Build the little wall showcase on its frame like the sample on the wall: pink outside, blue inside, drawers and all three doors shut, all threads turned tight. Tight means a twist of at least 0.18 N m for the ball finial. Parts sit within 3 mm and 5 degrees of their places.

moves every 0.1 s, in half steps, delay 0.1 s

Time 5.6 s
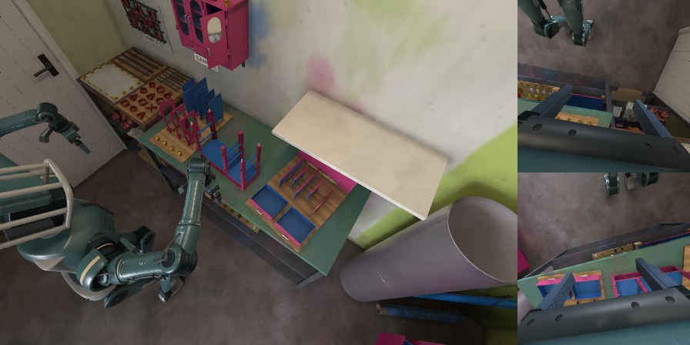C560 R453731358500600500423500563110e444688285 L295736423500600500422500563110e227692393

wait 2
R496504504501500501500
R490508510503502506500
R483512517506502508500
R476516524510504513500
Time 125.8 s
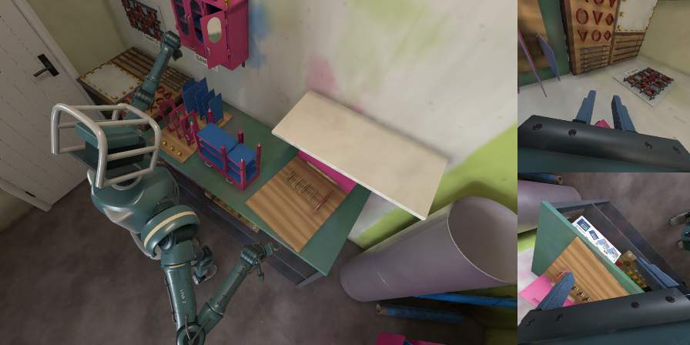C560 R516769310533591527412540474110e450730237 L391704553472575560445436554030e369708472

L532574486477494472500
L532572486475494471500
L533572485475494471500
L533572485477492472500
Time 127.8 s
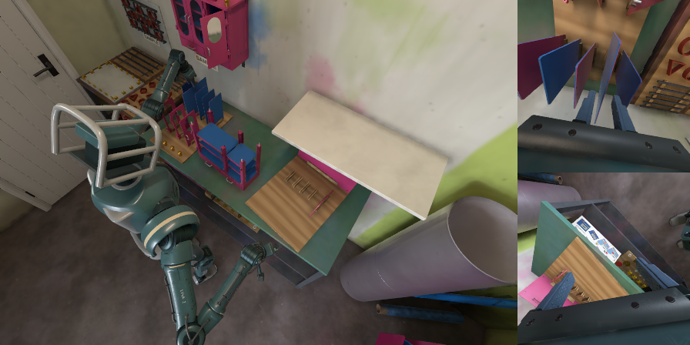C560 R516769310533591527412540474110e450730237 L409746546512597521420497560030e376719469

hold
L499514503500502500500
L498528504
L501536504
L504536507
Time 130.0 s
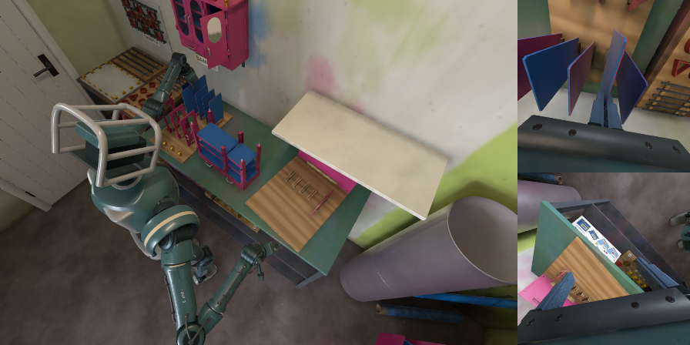C560 R516769310533591527412540474110e450730237 L409750548512597521421497561003e377719469

L484410484496498498500
L473412475493496497500
L468428471493494497500
L471444471493494497500
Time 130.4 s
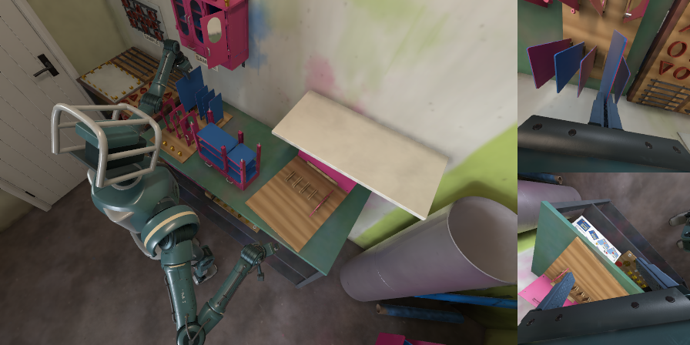C560 R516769310533591527412540474110e450730237 L404730543513598517419501559003e375711471

L472452473493496497500e472488505
L472448473493496497500e433470509
L469442468493496497500e405450509
L463438463491494497500e407442502
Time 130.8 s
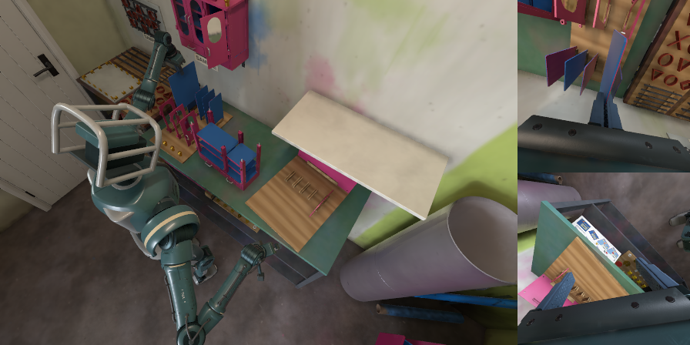C560 R516769310533591527412540474110e450729237 L399721538514598513417505556003e368708472

L465436459491496497500e420436499
Re502496499 L469438458491500497500e431436491
L474438457491502497500e441432487
Re500506500 L481438455492506496500e451438485
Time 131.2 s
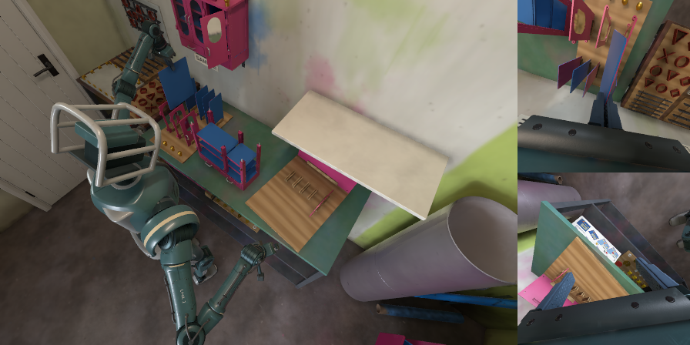C560 R516769310533591527412540474110e450729237 L392708530516599506416510554003e351695472

L492434450495514496500e462438483
L502438446496522498500e470440481
L518442444497530499500e482444481
L528448445500534500500e495450486
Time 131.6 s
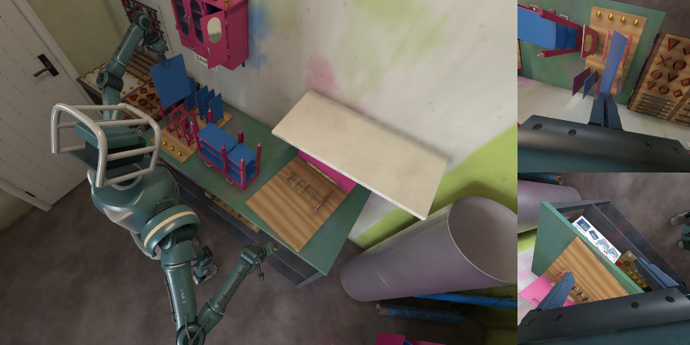C560 R516769310533591527412540474110e450729237 L391694519518598500424514563003e342682469

L536452447503538501500e504456488
L538456450504538499500e508460490
L538456450503538498500e509462489
L537458451502538499500e514460488
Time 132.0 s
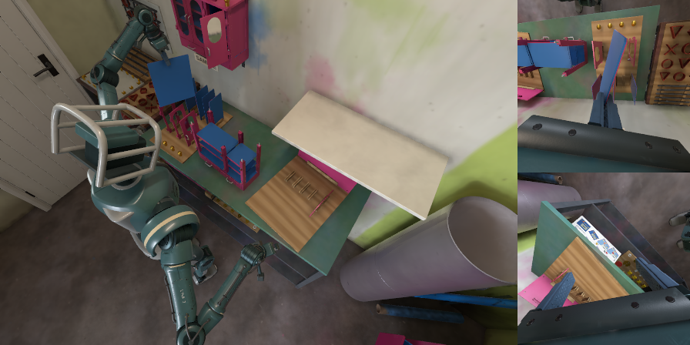C560 R516769310533591527412540474110e450729237 L398685507518598497444512582003e342672466

L537458451503540501500e518460488
L540458451503540501500e522460485
L538458450504538499500e522458485
L538456450503538498500e522458483
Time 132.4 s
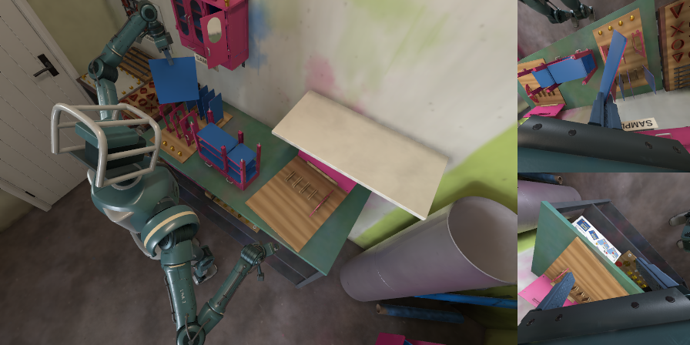C560 R516769310533591527412540474110e450729237 L406676497516599494470511595003e346664463

L537454448502538499500e527454479
L536452447502538499500e528452477
L537448441499538498500e529448468
L541450439497538495500e531450467
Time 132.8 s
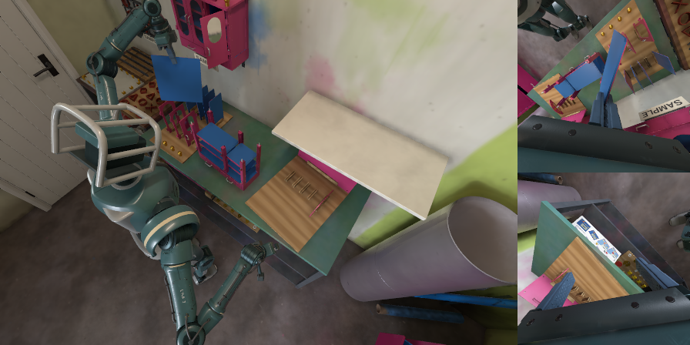C560 R516769310533591527412540474110e450729237 L416665484515598490503510599003e353651457

L556466447498536494500e542464476
L575486457502536492500e551480490
L589506467503538493500e560492496
L593518473504538492500e565498497
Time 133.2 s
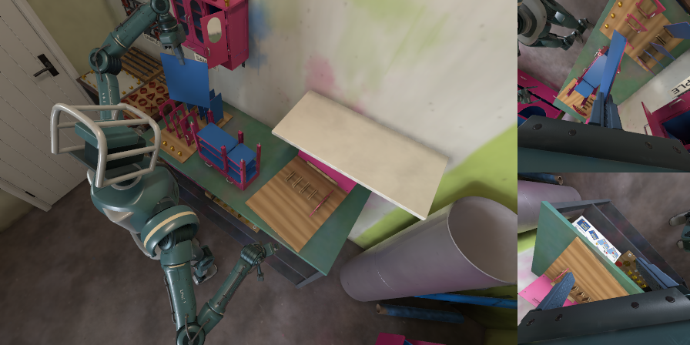C560 R516769310533591527412540474110e450729237 L431661474516598486530509595003e363646454

L598524477504536492500e571504498
L601528478506536491500e576506494
L602530479506536491500e576508492
L593536481504534492500e572514492
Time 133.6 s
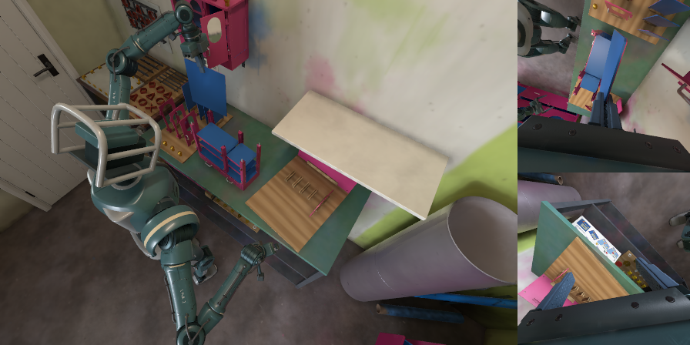C560 R516769310533591527412540474110e450729237 L450667469518597486553503585003e375646453

L566548487503524493500e543518502
L536558493502514496500e511522512
L513556498e492518517
L502544499e486512515
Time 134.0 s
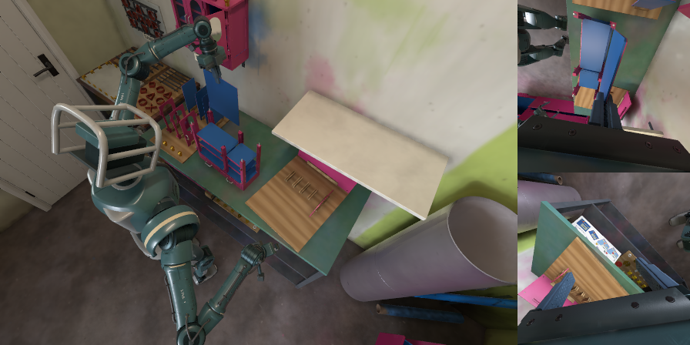C560 R516769310533591527412540474110e450729237 L462679467519597485566499575003e384651455

L497522499
L497504499
hold
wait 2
L500504500
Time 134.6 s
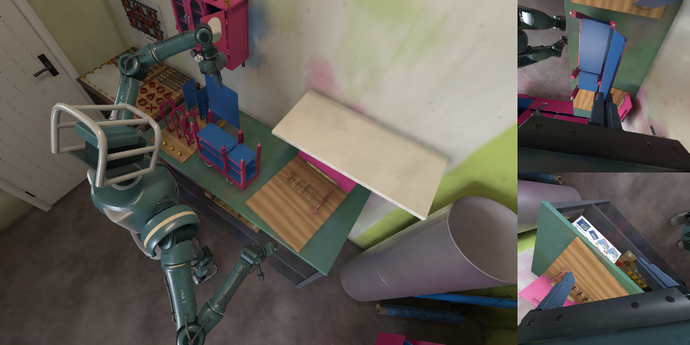C560 R516769310533591527412540474110e450729237 L462682467519597485566499575003e383652456

L500512500
L498518501
L498518501
L500518500
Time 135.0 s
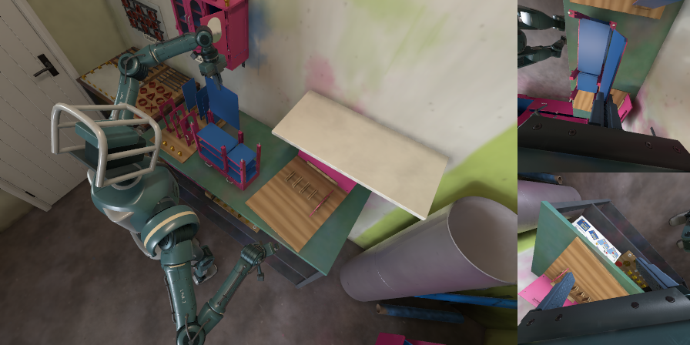C560 R516769310533591527412540474110e450729237 L462685467519597485566499575003e382653457

L500514500
L500508500
hold
hold
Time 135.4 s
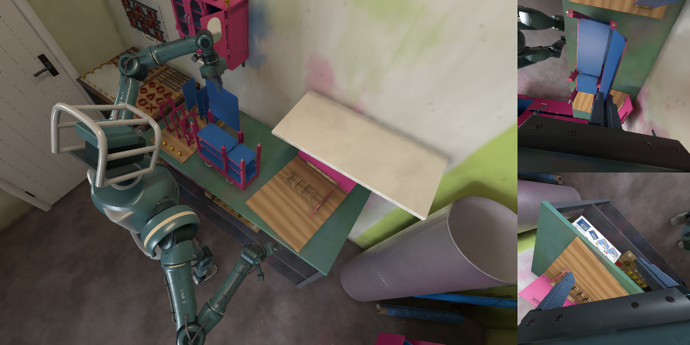C560 R516769310533591527412540474110e450729237 L462688467519597485566499575003e381654458

hold
L499522498
L499548498
L500572500e484520516
L500582500e487522516
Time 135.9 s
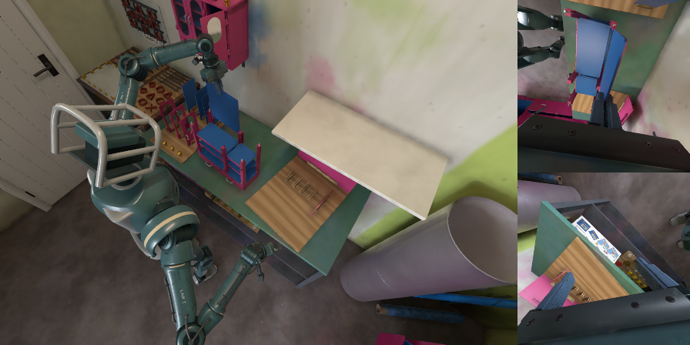C560 R516769309533591527412540474110e450729237 L462693467519597485566499575003e380656460

L499588498e488526518
L499588498e491530518
L500588500e494530516
L500588500e498530516
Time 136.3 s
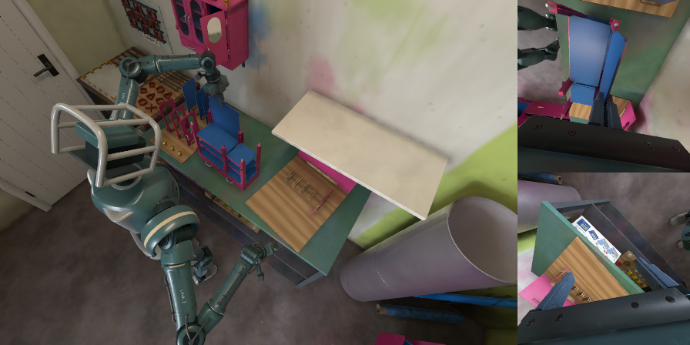C560 R516769310533591527412540474110e450729237 L462715467519597485566499575003e377663464

L500588500e500532514
L500584500e503530512
L500576500e504528509
L500566500e506524508
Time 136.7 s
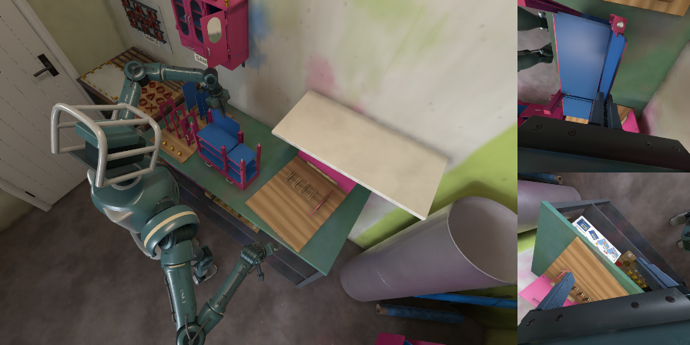C560 R516769310533591527412540474110e450729237 L462732467519597485566499575003e378668466

L500546500e503516505
L500526500
hold
L500500500
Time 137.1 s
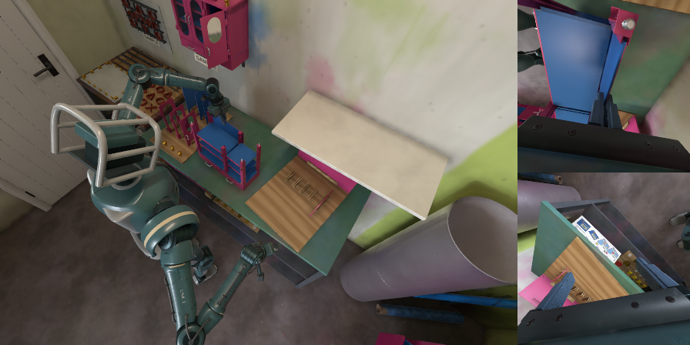C560 R516769310533591527412540474110e450729237 L462743467519597485566499575003e379672468

hold
hold
hold
L500502500500500500517
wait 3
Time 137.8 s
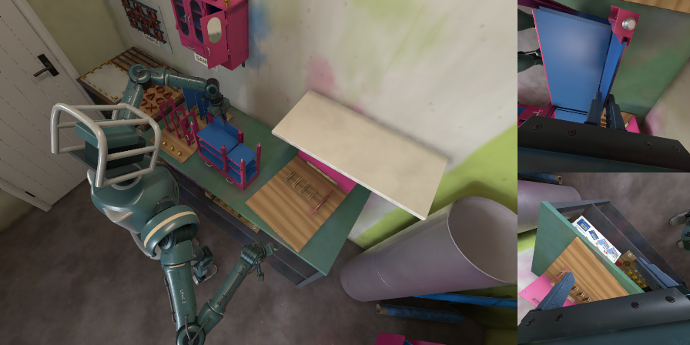C560 R516769310533591527412540474110e450729237 L462743467519597485566499575014e379673468

hold
hold
L498486501
L493464504
L478446507502496499510
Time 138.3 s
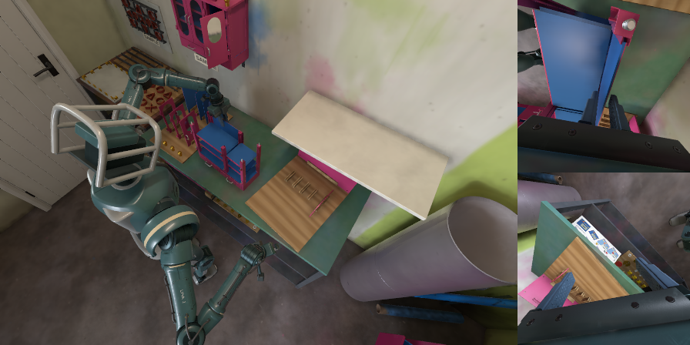C560 R516769310533591527412540474110e450729237 L462742467519597485566499575020e379672468

L458436509502488499500
L438446508501478502500
L421470505501468502500e413500503
L415490502501464502500e405520506
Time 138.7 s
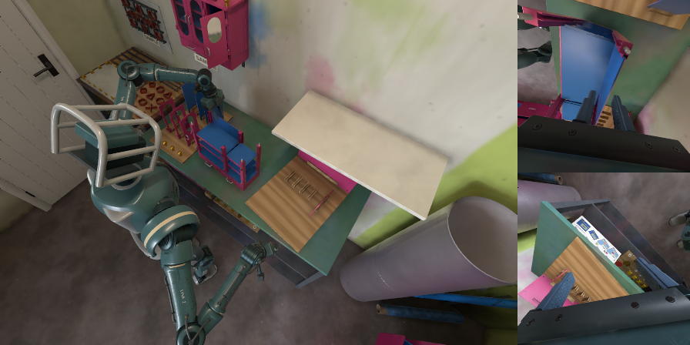C560 R516769309533591527412540474110e450729237 L452729469521597488557498582030e363669468

L415498507503462501500e408532504
L426500519503462501500
L436504531503462501500
L448510545504462499500e445536496
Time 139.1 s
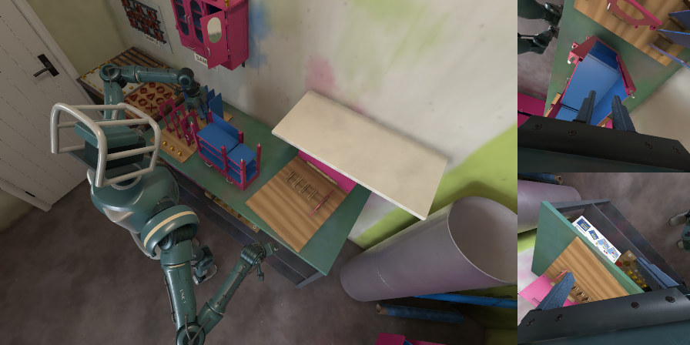C560 R516769310533591527412540474110e450729237 L436729471523597495534497594030e348674468

L459514557505462497500e457538498
L467518568505462497500
L474518576505464497500
L479520579504464495500
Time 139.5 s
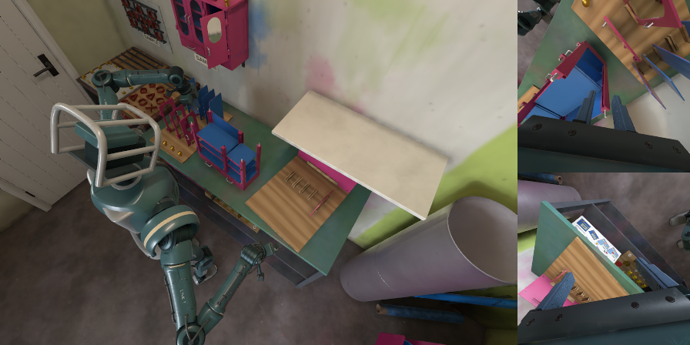C560 R516769310533591527412540474110e450729237 L427731482525597505506493600030e338681467

L483518582506462494500
L485518578506462494500
L486516572504462492500
L488514571503462491500
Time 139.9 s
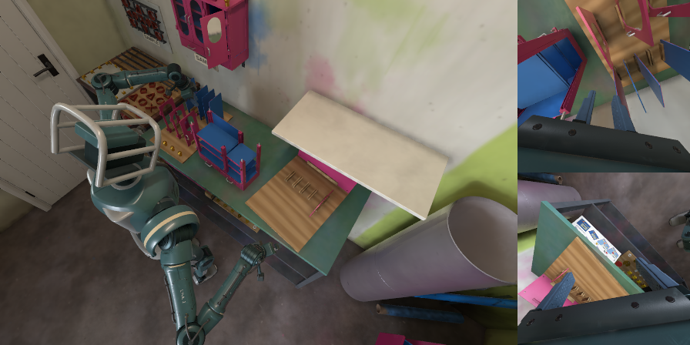C560 R516769310533591527412540474110e450729237 L423735499526595515479490597030e336684467

L487512569503464491500
L489510566503464491500
L489510563502462492500
L490508560500464490500
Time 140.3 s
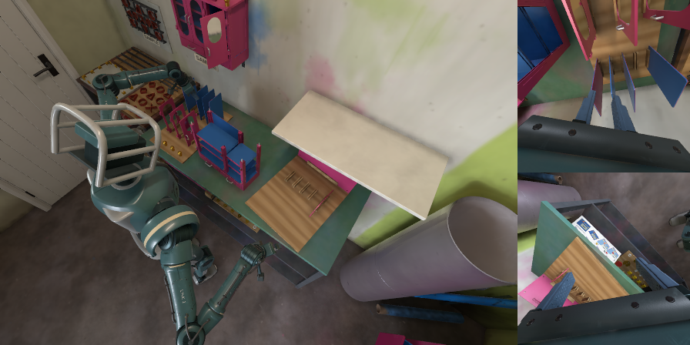C560 R516769310533591527412540474110e450729237 L420738514527593525452491587030e337686468

L488508561502464489500
L488510561502464489500
L490514560502464492500
L496522551501472494500
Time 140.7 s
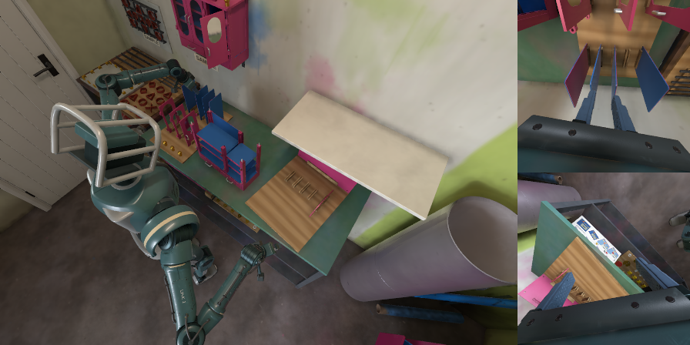C560 R516769310533591527412540474110e450729237 L417741529526590533427496569030e341686469

L504532534502486496500
L505528518501494497500
L503514508
hold
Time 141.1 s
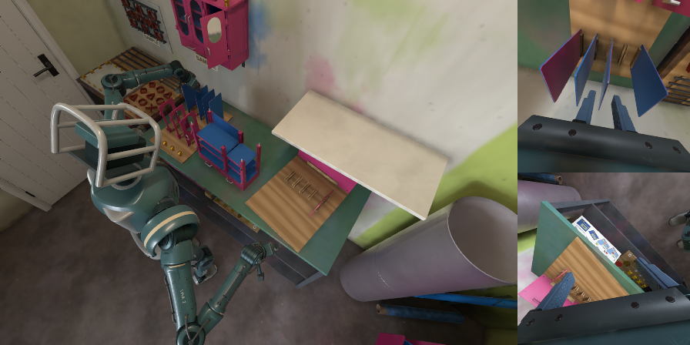C560 R516769310533591527412540474110e450729237 L417746536525590536420498560030e344687470

hold
hold
hold
L504520507501500502500
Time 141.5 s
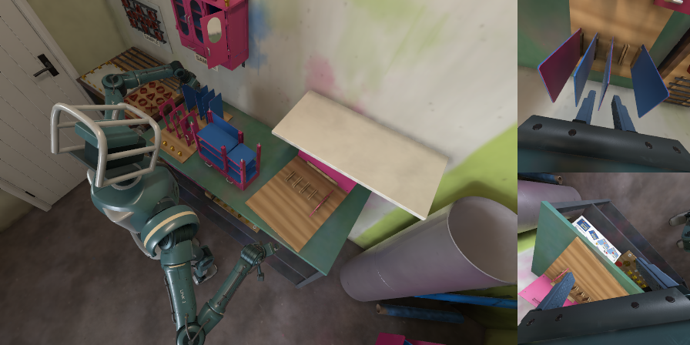C560 R516769310533591527412540474110e450729237 L417746536525590537420498561030e344687470

L508538512
L510546515501500502500
L510538515
L507522510
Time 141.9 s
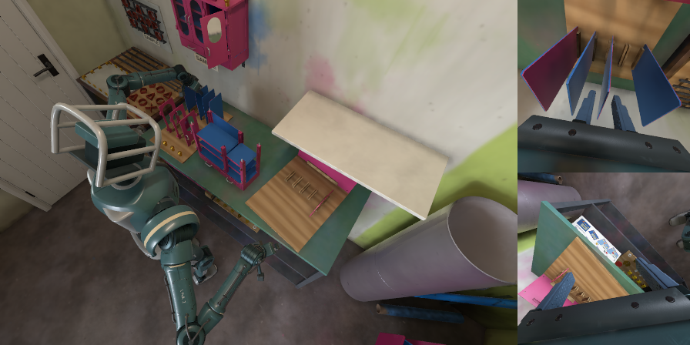C560 R516769310533591527412540474110e450729237 L419754538524590537421496561030e347689471

hold
hold
L499500498500502500470
hold
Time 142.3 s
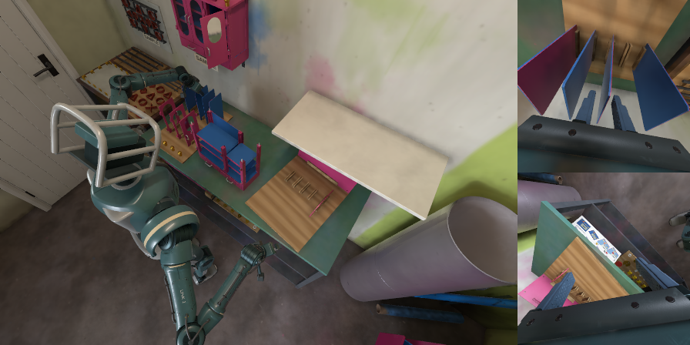C560 R516769310533591527412540474110e450729237 L420755539524590537421496561030e350690472

L500500500500500500500
hold
hold
hold
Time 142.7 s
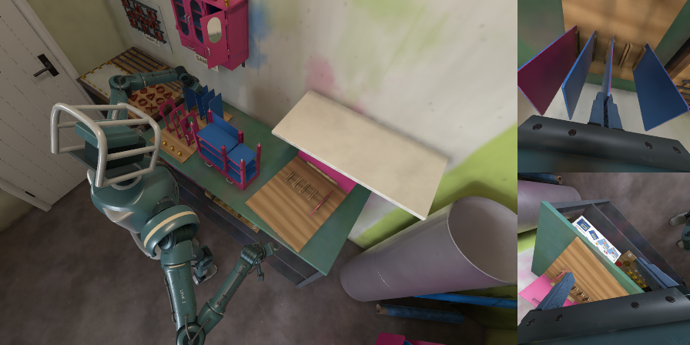C560 R516769310533591527412540474110e450729237 L420755539524590537421496561003e349690472

hold
hold
L500476500e499486498
L499450498
L499424491504504502500
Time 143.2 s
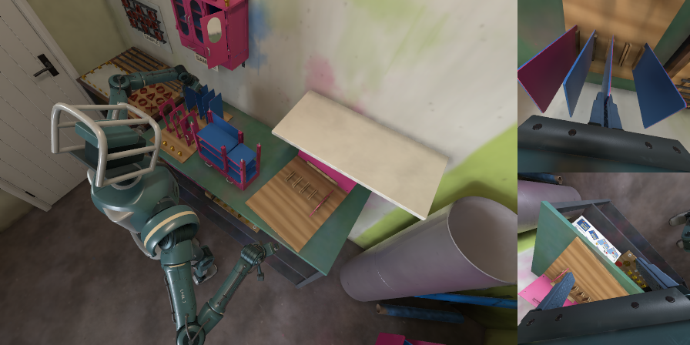C560 R516769310533591527412540474110e450729237 L419750539524590537421496561003e349687471

L497414481507510507500
L496406466511520512500
L496402455513526515500e469474487
L494402448514530517500e471472486
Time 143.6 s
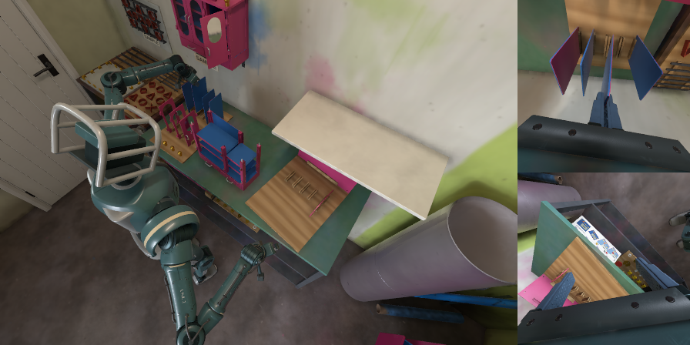C560 R516769310533591527412540474110e450729237 L419734534522589540428487568003e345684470

L493402447513532520500
L493402447513532520500
L493400447515530519500
L493400447515530519500
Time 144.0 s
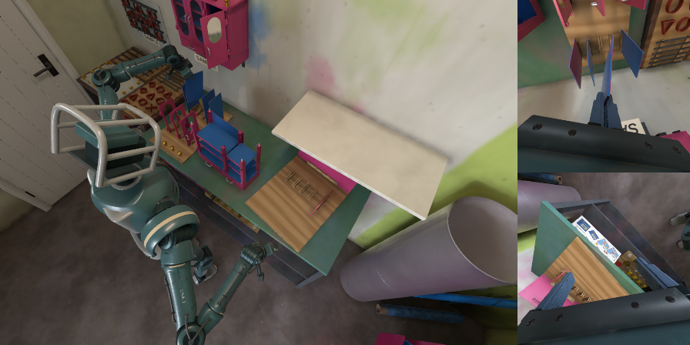C560 R516769310533591527412540474110e450729237 L417713522519588544448471580003e340679467

L495402446515530519500e495470489
L501404441515532519500e501462487
L510406436512534518500e508458487
L525416430506534515500e519456489
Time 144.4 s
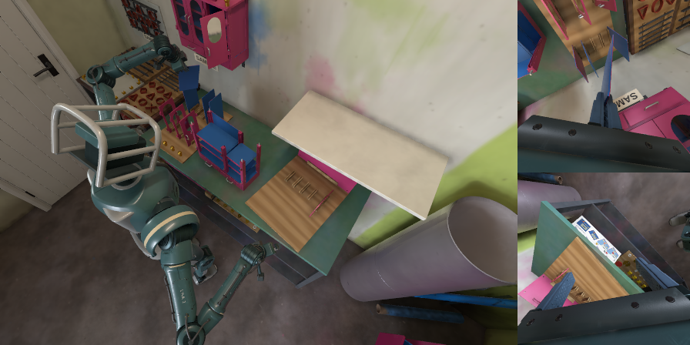C560 R516769310533591527412540474110e450729237 L417692510518585550472456585003e339673465

L539430423499534513500e529454490
L556448419494534509500e542454491
L569462417488534508500e549456491
L578476416485532506500e559460491
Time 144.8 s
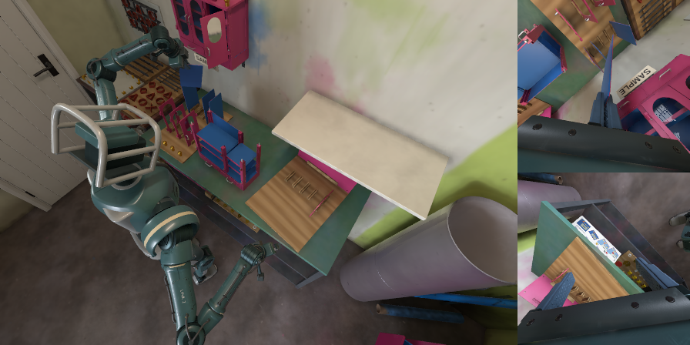C560 R516769310533591527412540474110e450729237 L428677491523589540502458591003e348660462

L581486416482528502500e562468492
L584490417481526501500e567472491
L585490418479526502500e570476489
L585492418479528502500e576480487
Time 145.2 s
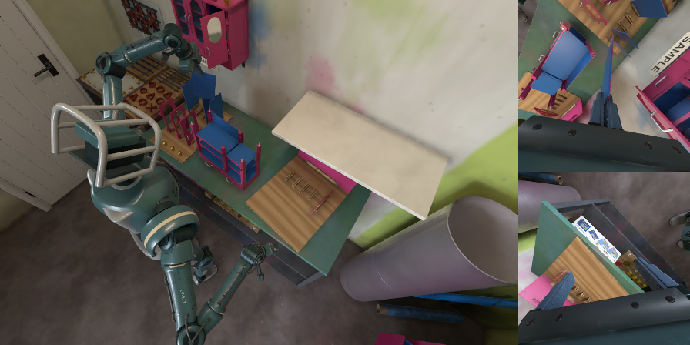C560 R516769310533591527412540474110e450729237 L444675475527593525519470593003e358655461

L586490420481528501500e578484483
L588490423480530499500e581490481
L593490427479530497500e586496478
L595490433479530495500e590502476
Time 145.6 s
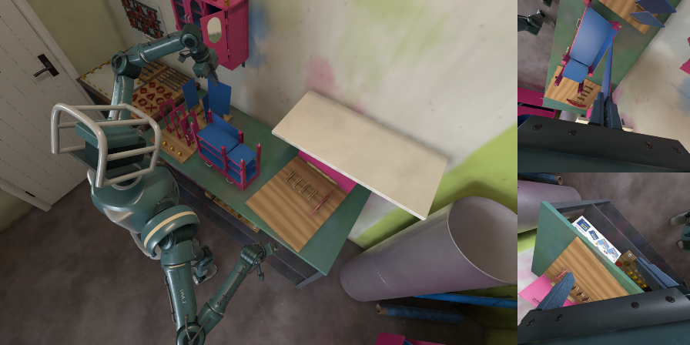C560 R516769309533591527412540474110e450729237 L463673458530595503540485591003e376652457

L598490438480530492500e591506470
L601490442479530490500
L599496447481528489500
L577518460484522491500
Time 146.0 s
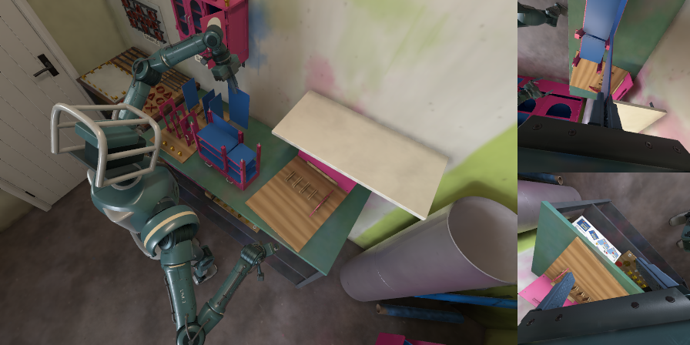C560 R516769310533591527412540474110e450729237 L487671443533592479561496579003e402654448

L551540475491514494500
L523548492495506496500
L505544497
L498526501e489504512
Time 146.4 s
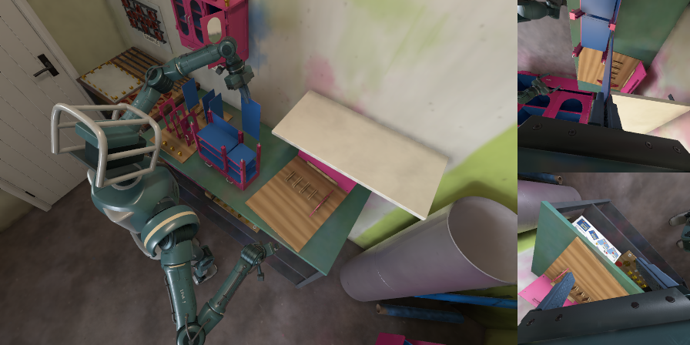C560 R516769310533591527412540474110e450729237 L494681440534590472566498575003e406661449

Le494496502
hold
hold
hold
L497506499
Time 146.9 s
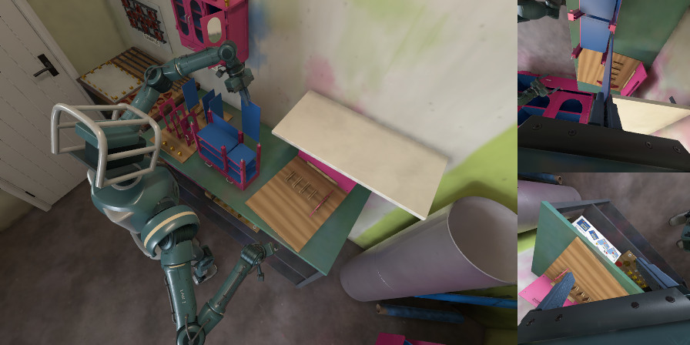C560 R516769309533591527412540474110e450729237 L494682440534590472566498575003e405660450

L496512501
L496518501
L498520501
L500520500
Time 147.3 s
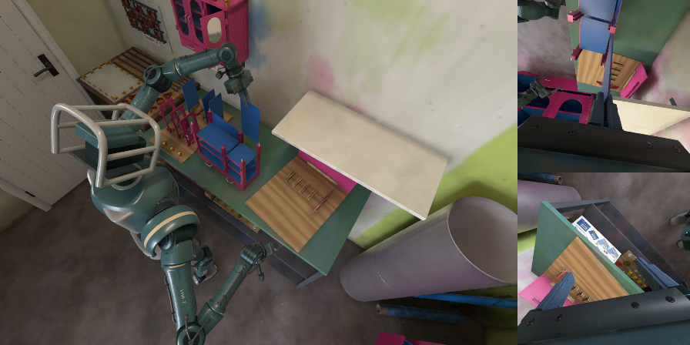C560 R516769310533591527412540474110e450729237 L493684440534590472566498575003e404661451

L500516500
L500508500
hold
hold
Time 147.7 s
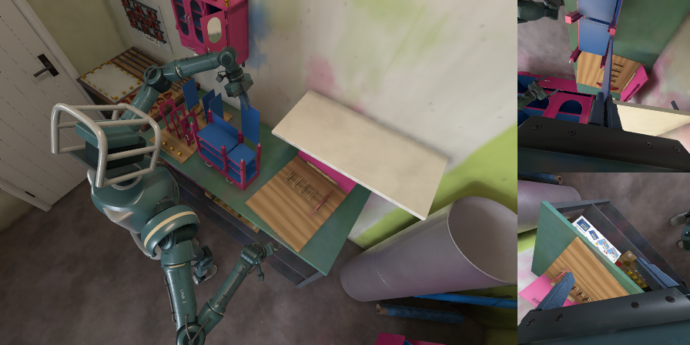C560 R516769310533591527412540474110e450729237 L494688440534590472566498575003e403663453

hold
hold
L500524500
L500550500
L500572500
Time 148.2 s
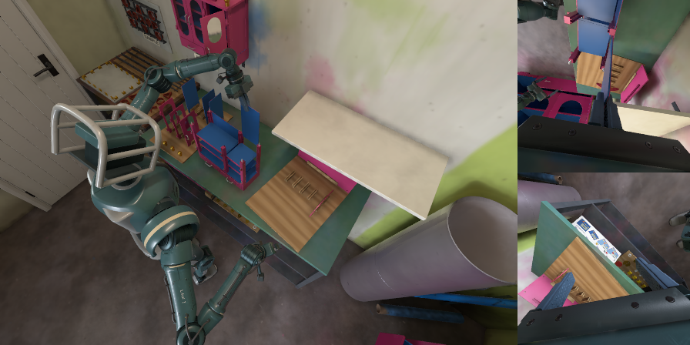C560 R516769309533591527412540474110e450729237 L494693440534590472566498575003e402665455

L500582500e489528522
L500590500501500502500e489528519
L500590500e495534518
L500588500e497538517
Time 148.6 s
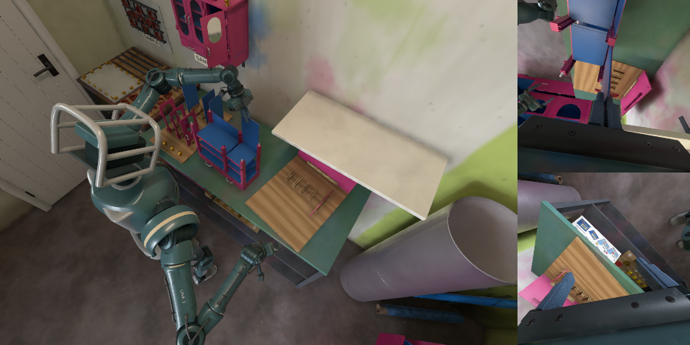C560 R516769310533591527412540474110e450729237 L494712440534590473566498575003e401672459

L500588500e496538515
L500588500e499538513
L500586500e500536510
L498580501e503534508
